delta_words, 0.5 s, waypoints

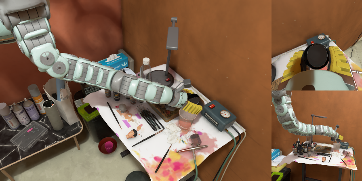R 231 572 532, 88 44 18, 20 0 -98, 54. Camera 1406, 0 69 72, 100 0 0

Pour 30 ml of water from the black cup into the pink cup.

R right 4 down 6 away 2 tipaway 1 tipright 8 close 9
